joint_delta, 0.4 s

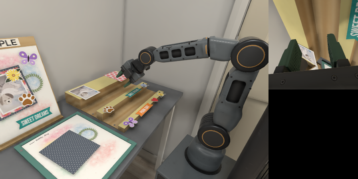R joints -13 -8 117 -3 31 -86, 494 92 110, 63 11 -77, -75 -14 -64, 50. Torso joints 192. Base. Camera 6 596 416, 57 -69 -45, -74 -66 8

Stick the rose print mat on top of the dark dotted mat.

R659541495798396122500 B500500500
